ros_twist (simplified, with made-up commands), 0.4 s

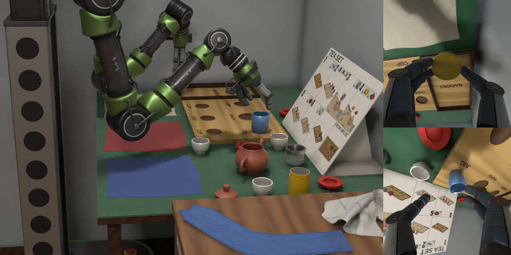R 549 -59 137, 40 32 -86, -63 78 0, 66, tips 0 -42 145, 12 41 147, -12 41 147. L 350 414 112, 0 -1 -100, 18 98 -1, 47, tips 0 32 145, 12 -33 146, -12 -31 146. Base. Camera 159 -1870 763, 10 93 -36, 100 -10 2

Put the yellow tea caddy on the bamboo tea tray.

right_twist: {linear: {x: 0.005, y: -0.188, z: 0.016}, angular: {x: -0.21, y: 0.26, z: -0.02}}
right_gripper: {position: 0.066}
right_thumb: {thumb_x: 0.000, thumb_y: 0.000, thumb_z: 0.000}
right_index: {index_x: 0.000, index_y: 0.000, index_z: 0.000}
right_middle: {middle_x: 0.000, middle_y: 0.000, middle_z: 0.000}
left_twist: {linear: {x: 0.000, y: 0.000, z: 0.000}, angular: {x: 0.00, y: 0.00, z: 0.00}}
left_gripper: {position: 0.032}
left_thumb: {thumb_x: 0.000, thumb_y: 0.000, thumb_z: 0.000}
left_index: {index_x: 0.000, index_y: 0.000, index_z: 0.000}
left_middle: {middle_x: 0.000, middle_y: 0.000, middle_z: 0.000}
cmd_vel: {linear: {x: 0.000, y: 0.000}, angular: {z: 0.000}}
